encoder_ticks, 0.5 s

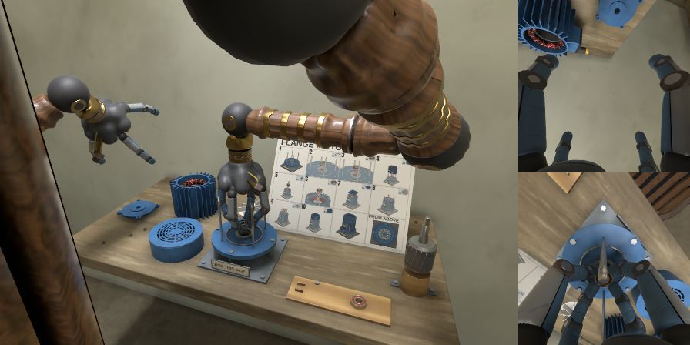R joints 29 63 -99 110 61 -91 -8, 537 13 108, 0 0 -100, -1 100 0, 30, tips 0 -24 178, 24 0 178, 0 26 178, -25 0 178. L joints 103 45 -106 147 6 -84 3, 580 412 303, 77 27 -57, -61 54 -58, 195, tips 0 110 179, 110 0 179, 0 -110 179, -110 0 179. Torso joints 417. Base. Camera -138 -316 569, 85 35 -39, 37 -93 -2
2373,2766,916,3294,2748,1017,1961,30,0,-24,178,24,0,178,0,26,178,-25,0,178,3223,2554,842,3716,2116,1087,2084,195,0,110,179,110,0,179,0,-110,179,-110,0,179,417,0,0,2048

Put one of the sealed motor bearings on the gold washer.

2378,2757,904,3287,2734,1028,1956,16,0,-19,176,16,-1,174,0,18,175,-18,1,175,3223,2554,842,3716,2116,1087,2084,195,0,110,179,110,0,179,0,-110,179,-110,0,179,417,0,0,2048
